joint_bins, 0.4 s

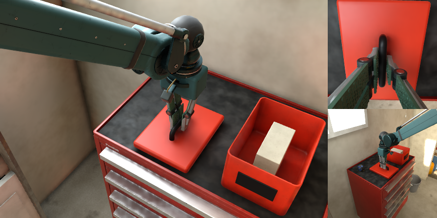R joints -30 32 125 0 90 -15, 771 432 1019, 0 0 -100, 71 -71 0, 14. Torso joints 188. Camera 575 -206 1755, 15 68 -72, 98 -22 0

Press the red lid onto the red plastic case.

129 115 103 128 128 127 0 128
